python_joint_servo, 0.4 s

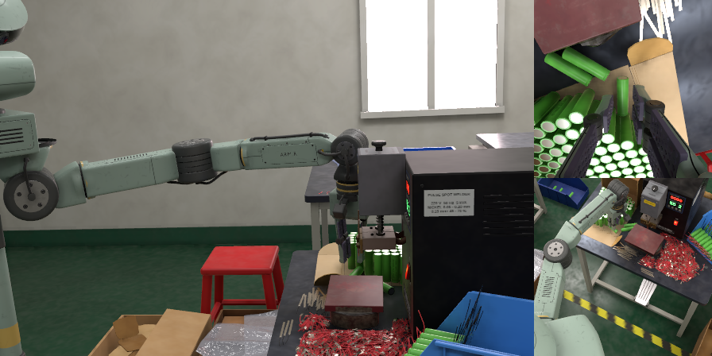R joints 16 95 88 44 -87 -96 -85, 784 -412 67, 7 7 -100, -42 91 3, 24. Torso joints 584. Camera -159 -1353 529, 59 78 -21, 79 -61 -6
arm.servo_j([0.280, 1.653, 1.544, 0.775, -1.519, -1.673, -1.480])
arm.gripper.move(0.024)
torso.move(0.584)

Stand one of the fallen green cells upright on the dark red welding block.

arm.servo_j([0.268, 1.622, 1.598, 0.803, -1.536, -1.611, -1.499])
torso.move(0.583)
